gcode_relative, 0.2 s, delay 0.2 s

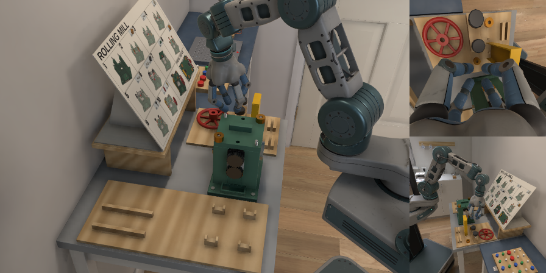R 558 114 127, -13 -16 -98, -97 20 10, 30, tips 0 -24 157, 24 0 157, 0 25 158, -24 0 157. Base. Camera -187 835 849, 60 -49 -63, -63 -77 0

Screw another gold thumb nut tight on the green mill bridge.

G91 G1 X-4.5 Y-2.1 Z-16.7 A0.5 B0.8 C4.4 S29.6
